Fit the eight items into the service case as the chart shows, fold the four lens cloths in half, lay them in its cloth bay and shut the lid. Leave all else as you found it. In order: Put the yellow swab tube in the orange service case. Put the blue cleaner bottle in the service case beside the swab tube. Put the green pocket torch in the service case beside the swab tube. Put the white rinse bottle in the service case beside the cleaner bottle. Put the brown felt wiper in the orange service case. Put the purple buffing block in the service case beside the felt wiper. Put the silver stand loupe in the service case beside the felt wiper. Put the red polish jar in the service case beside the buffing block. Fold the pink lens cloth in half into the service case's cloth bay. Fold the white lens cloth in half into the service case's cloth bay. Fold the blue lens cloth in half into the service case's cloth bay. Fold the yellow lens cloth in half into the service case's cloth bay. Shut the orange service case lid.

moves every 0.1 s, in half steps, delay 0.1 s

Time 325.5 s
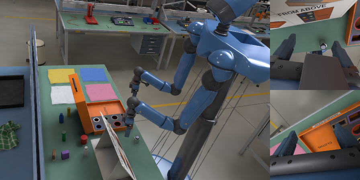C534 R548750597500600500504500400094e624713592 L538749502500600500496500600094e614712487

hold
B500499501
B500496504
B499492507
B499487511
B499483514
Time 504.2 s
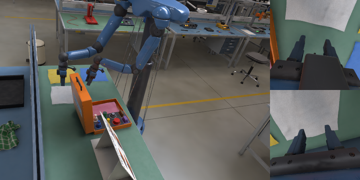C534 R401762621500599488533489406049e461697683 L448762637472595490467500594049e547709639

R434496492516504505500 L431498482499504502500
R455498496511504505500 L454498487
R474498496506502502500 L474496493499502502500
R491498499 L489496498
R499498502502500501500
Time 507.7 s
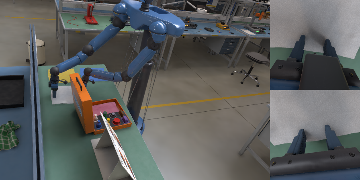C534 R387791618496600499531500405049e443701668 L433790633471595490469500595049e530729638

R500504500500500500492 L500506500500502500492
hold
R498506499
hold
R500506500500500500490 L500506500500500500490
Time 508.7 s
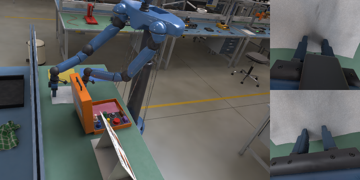C534 R387791618497600499531500405034e442700667 L433790633471595491470500595042e530729638

hold
hold
R501506503500500500492 L501506498500500500492
hold
hold
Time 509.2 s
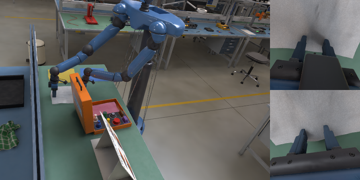C534 R387791618496600499531500405042e443700668 L433790633471595491469500595043e530729638

hold
hold
hold
R500506500500500500494 L500506500500500500494
hold
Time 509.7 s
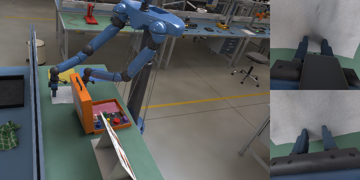C534 R387791618496600499531500405030e443701668 L433790633470595491469500595030e530729638

hold
R502506501500500500493 L502506501501500498494
hold
R501508503
hold
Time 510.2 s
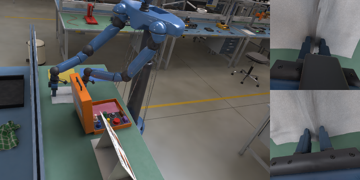C534 R387791618496600498531500405023e443701668 L433790633471595491469500595024e530729638

R501508503500500500494 L500506500500500500493
hold
hold
hold
R501508506501500498492 L502506501501500498494
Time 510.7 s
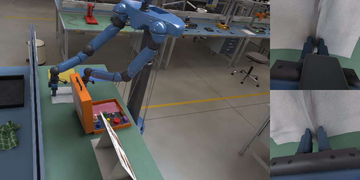C534 R386791618496600498531499405018e443701668 L433790633470595490469500595017e530729638

hold
hold
hold
R501510506503500499496 L500506500500500500496
hold
hold
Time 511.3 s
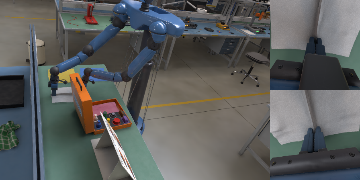C534 R386791617496600498531499405007e443701668 L433790633470595491469500595006e530729638

hold
L502506501501500498495
hold
hold
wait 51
R500508507e498494499 L502502501
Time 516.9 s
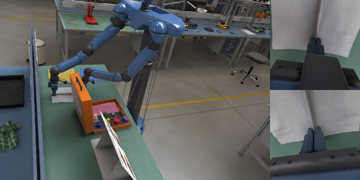C534 R386791617496600498531499405007e443701668 L433790633470595491469500595003e530729638

R500496507e498484499 L502492501e500486500
R500480507e498468499 L500474500e500470500
R502462504501500498495e502464501 L500458500e500460500
R503446502500500500500e509474508 L502446501e500458500
R503448502e507470507 L503448502e500458500
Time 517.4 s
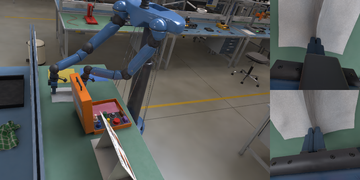C534 R386785618497600499531500405005e443696668 L433784633471595491469499595002e530724638

R502454501e502460501 L502456501e500458500
R500458500e500458500 L500460500e500458500
R500460500e500458500 L498460499e500458500
R500460500e498456499 L500460500e500458500
R500464500e496450495 L502464501e500458500
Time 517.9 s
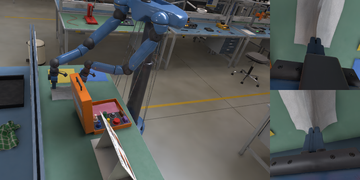C534 R386773618497600499531500405002e444686669 L433771633471595491469499595002e530712638

R502474501e489444491 L502474501e500462500
Re493468493
hold
hold
R498498499
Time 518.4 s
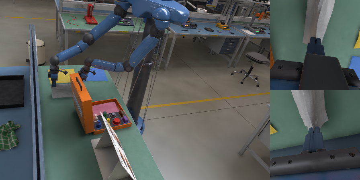C534 R387768618496600499531500405002e443676668 L434767633471595491469500595002e530705638

hold
hold
R507494500498500499500 L508494503
R515490502496500500500 L514490504498500499500
R527482505492500497500 L527484510
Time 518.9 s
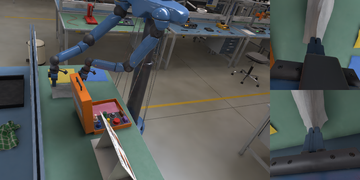C534 R387767618497600498531499405002e444678669 L434766633471595491469500595002e531705638

R540474508489498495500 L539476513496498500500
R552468511486496496500 L550472515496496500500
R561464512484496495500 L557472515497496498500
R567468509487496494500 L564474514497498498500
R570474506490496496500 L568476512497498498500
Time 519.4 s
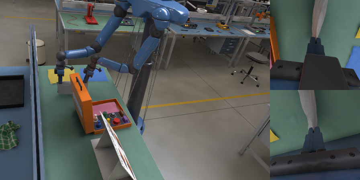C534 R400760621500599486533487406002e458697682 L447759637472595487467503594002e541710639

R572478503492498497500 L569480510498496499500
R574482502493498496500 L570484509498496499500
R576484503495496497500 L573486508498496499500
R576484503497496498500 L573486508498496499500
R577486501496496500500 L574486506497496498500
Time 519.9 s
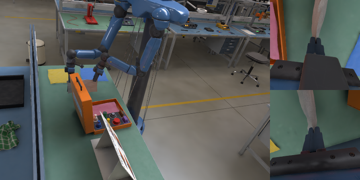C534 R420754622503598480535480408002e472706691 L466754640472595485464505593002e559713639

R578488500496496500500 L575486505497496498500
R577488494497496498500 L574488499498496499500
R575488486497496498500 L573490494498496499500
R573490478498496499500 L571490485497496498500
R570492468500496500500 L568492474495496497500
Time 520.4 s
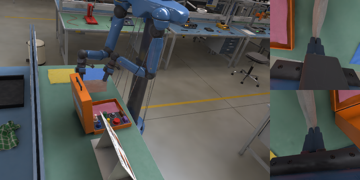C534 R442751620504597477538477410002e483711697 L487751640474595482461507592002e577714636

R563492457499496502500 L561494463495496497500
R556496448501496503500 L552496455495496497500
R548498443503496502500 L545498448493496496500
R542498437 L541500443493496496500
R539500435502496501500 L537500441492496497500
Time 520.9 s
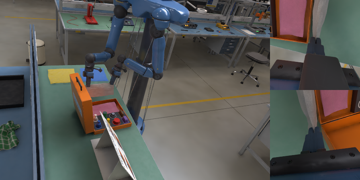C534 R458750607503598479542480411002e486710692 L502750628477594476458513590002e592711636

R538500436 L536500440494496498500
R536498435501498503500 L534500439495496497500
R533500436501498503500 L531502439495496497500
R531502437500498500500 L529502438496498500500
R529502435 L528502437496500500500
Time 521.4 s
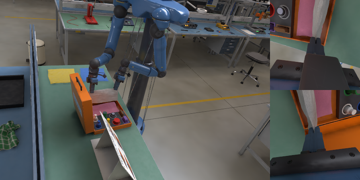C534 R468750589502598481544482412002e487704678 L511750611480594472456517588002e600709643

R526502436 L525502438
R523504441 L525506442
R521508447 L522510446498498499500
R520512453497500501500 L520512453
R517516461 L516514460498500499500
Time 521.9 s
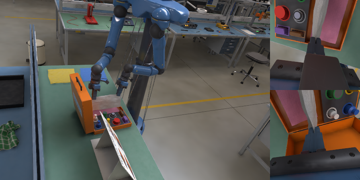C534 R474752572502598481544482412002e487696663 L518752595481593470456519588002e597708654

R513518468498498499500 L514518466
R510516473 L511516471
R509514478 L509514478
R508510484 L508510484
R504506490 L505508492
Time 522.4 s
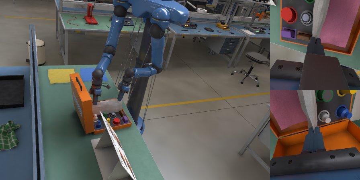C534 R478757564503598480545481412002e488689655 L521756587481593470456519588002e592709657

hold
hold
hold
R500500500 L500498500
hold
hold
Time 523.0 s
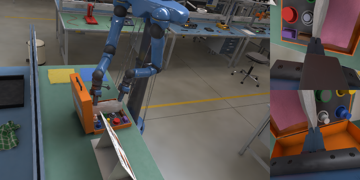C534 R478757564503598480545481413002e488687654 L522757586481593470456519588002e591709658

hold
hold
hold
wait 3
R500502500 L500502500
R500506500 L500506500
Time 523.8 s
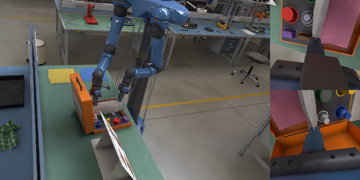C534 R478757563503598480545481413002e488687653 L522757586481593470456519588002e591709658

R501510498 L500512500
R500516500502500501500 L500516500502500501500
R501520503 L501522503
R498522503 L500524504
R494520513496500500500 L495522511496500500500
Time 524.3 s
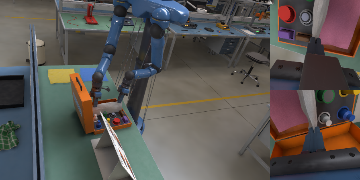C534 R478762564502598481545482412002e488686652 L522762586480594471456518588002e591709658

R490518520492500497500 L490518520492500497500
R488520526492500495500 L488518526492500495500
R487518525492500495500 L487518528492500495500
R486520526492500497500 L487520525492500497500
R487522525492500497500 L487522525492500497500
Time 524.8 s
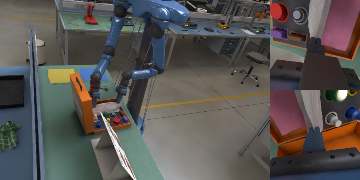C534 R475767569505597475544475414002e487693660 L519767592483592464457526586002e596709655

R486524526492500495500 L486522526493500496500
R486524526492500495500 L487524528493500496500
R487526528492500497500 L487524528493500496500
R487524528492500497500 L486524526492500497500
R488524526493500496500 L487524525492500497500
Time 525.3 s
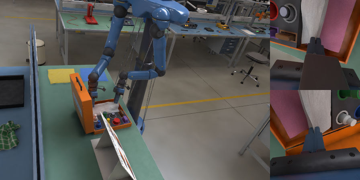C534 R471774577508594468543467416002e486700670 L515774599487590458457533584002e599709647

R488522523493500496500 L490522524495500497500
R489522521493500496500 L489522521495500497500
R489522521493500496500 L489522521495500497500
R487522520492500497500 L491522522495500497500
R489522521494500498500 L489520521495500497500
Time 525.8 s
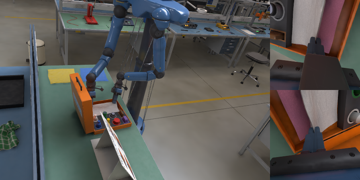C534 R468780583512592462541460418002e485704678 L512780605489587452458539582002e596710640

R491518518494500498500 L490518520495500497500
R494516517495500497500 L492516516495500497500
R495510511 L495512511
R496506507 L496506507498500499500
R498504503
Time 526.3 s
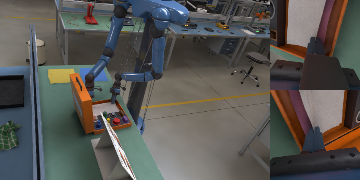C534 R466784587514590458541456420002e485706683 L510785610491586449459544580002e592711637

hold
hold
R500500500500500500515 L502500501500500500516
hold
hold
R500498500
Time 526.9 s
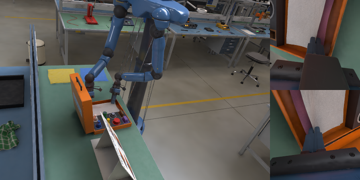C534 R466785588514590458541456420002e484706683 L510785610491585449459544580002e591712637

hold
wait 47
L500498500
R501498503
R501496503 L501496503
R500492504 L501492506
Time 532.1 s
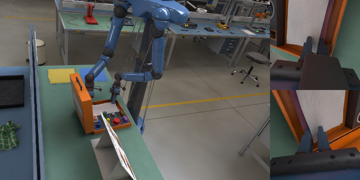C534 R466785588514590458541456420017e485706683 L510785610491585449459544580018e591712637

R498488506 L500488507
R498486506 L500486507
R500484507 L499484509
R500476514 L499476513
R498466522500500500504 L497466519500500500503
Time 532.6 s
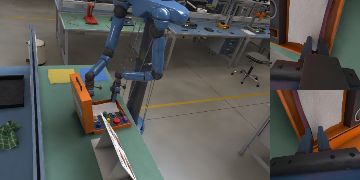C534 R466781589513590458541456420017e485708686 L509781612491585449459544580018e592711636

R489462536502504501500 L492464528506504499500
R477466552506510502509 L485466538510508499508
R465470567508514503500 L477468547517510499500
R456472577510516504510 L471472553520512498513
R452476583511520502500 L470474552521516497500
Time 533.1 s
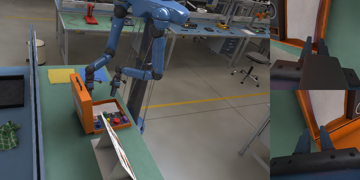C534 R461772601510591460536460416026e488711697 L506772621489589456464538585018e591711634

R456480585512522500504 L472478548519520496517
R460484586513526501500 L473482542518524495500
R464486586513530501500 L478488536516528493500
R467490586512532500500 L476490530513530494500
R471494583512532500504 L478492527510530495505
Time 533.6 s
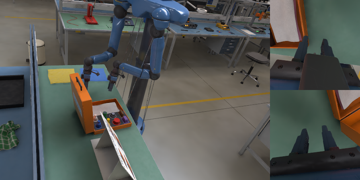C534 R449767625501595469516470406035e492714710 L499767633486596475484523596035e586713635

R476496579512532500500 L478496524510530495500
R480498577510532499500 L476498523509530494500
R484500578511532497500 L477498521507530493500
R485500576509532496504 L476498520507532493503
R487500572509532496500 L477498518506532494500
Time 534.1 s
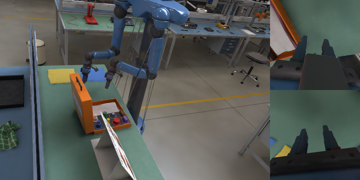C534 R443765647494598480486479403039e499714719 L492766640487598487514515598040e579714636

R490500572509530496500 L476498520504530493500
R494500570509530496500 L474500519504530493500
R494500570509532496503 L471500520504532493503
R496500571508532495500 L470500521503532492500
R497500569509532494500 L467498522503532492500
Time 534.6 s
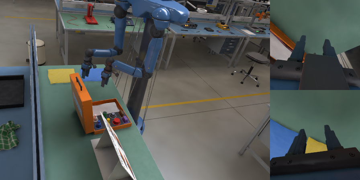C534 R441765667493599490457488411046e505714724 L485766645491599495543508590046e570714638

R498500567509532494500 L466498524503532492500
R499500566506532494503 L466500524503530492503
R503500563506530494500 L466500524502530494500
R501500558507528493500 L469498523502528494500
R501500543506520494500 L477498518500520496500
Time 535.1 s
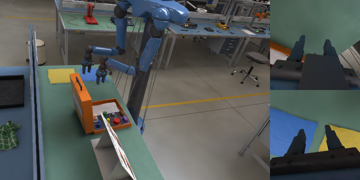C534 R440765685497600497432496427049e512713726 L476766652497600499569502573049e556713640

R503500525502514497500 L484500511499512497500
R503498511 L492500505501506498500
hold
hold
hold
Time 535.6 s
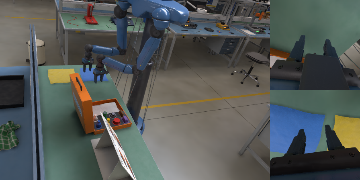C534 R441765692500600499423500436049e513712725 L472766655500600500576500565049e551712641

hold
hold
R497500501
hold
hold
hold
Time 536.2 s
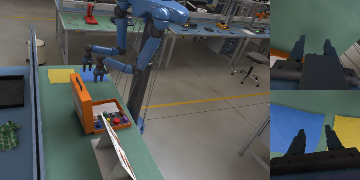C534 R440765692500600500424500435049e513712725 L472766655500600500576500565049e551712641

B500499496
B499496485
R500500500 L499500502 B497493469
R499500502500500500500 B495490454
B494487442
B494485435
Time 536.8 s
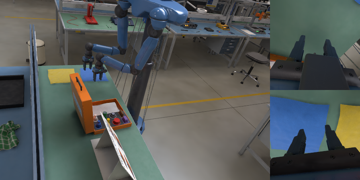C534 R440765703500600500418500442049e515713730 L468766663500600500582500558049e545712644

B494485432
B494486434
B494488441
B495490452
B497493465
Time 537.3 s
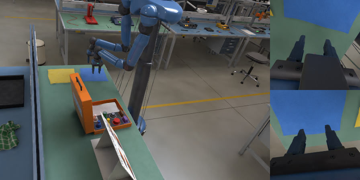C534 R444766739500600500407500464049e523713746 L462766693500600500593500536049e532712654

B498496481
hold
hold
hold
hold
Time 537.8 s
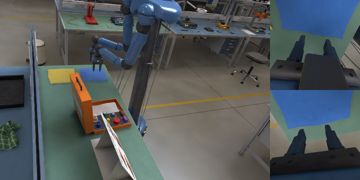C534 R447765748500600500404500471049e527712749 L462766701500600500596500530049e529712658

hold
hold
R500508502 L500508502
R500518500 L500518500
R500534498 L500534498
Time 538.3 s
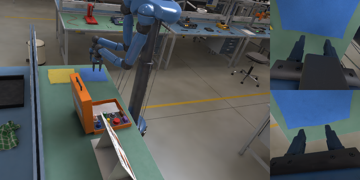C534 R447766748500600500404500471049e527713749 L461766701500600500596500530049e528712658

R500550500500498500500 L500548498500498500500
R498560502 L500560500
R498564502 L500564502
R498560500500498500500 L500558502
R498552500 L500550500
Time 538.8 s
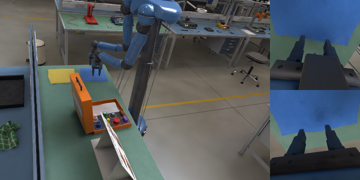C534 R446780748500600500405500470049e526713749 L461780701500600500595500531049e528712658

R498540500 L500540500
R500530500 L500530500
R500522500 L500522500
R500516500 L500516500
R500512500 L500510500500498500500
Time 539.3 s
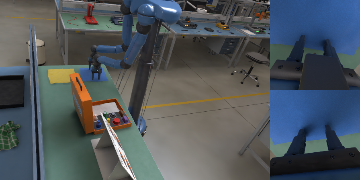C534 R446791748500600500405500469049e524713749 L461791701500600500595500531049e526711659

L500506500
hold
L500506500500500500500
R502506500500500500490 L500506500500500500490
R502506500500500500490 L500506500500500500490
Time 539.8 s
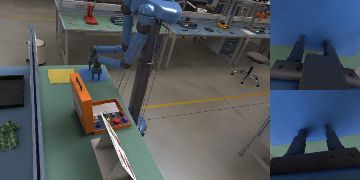C534 R446792748500600500405500469049e523713749 L461791701500600500595500531049e526711660

R500506500500500500490 L500506500500500500490
hold
hold
L500506500500500500503
R500506500498500500494 L500506500500500500494
